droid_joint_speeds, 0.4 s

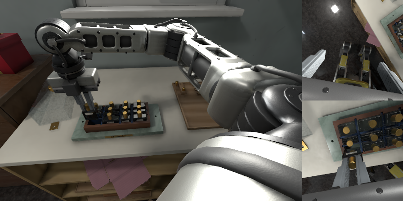R joints 90 36 -83 98 -89 97 102, 455 -136 131, 0 0 -100, -64 -77 0, 14. L joints 148 26 -111 91 141 -99 59, 360 99 379, 0 0 -100, 0 -100 0, 110. Torso joints 296. Base. Head -46 42. Camera 98 -60 425, 52 -53 -67, -72 -70 0

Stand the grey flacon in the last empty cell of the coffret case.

[-0.13, 0.01, -0.07, 0.01, -0.12, -0.12, 0.00, 1.00, 0.00, 0.00, 0.00, 0.00, 0.00, 0.00, 0.00, 0.00, 0.000, 0.000, 0.000, 0.000, 0.00, 0.00]
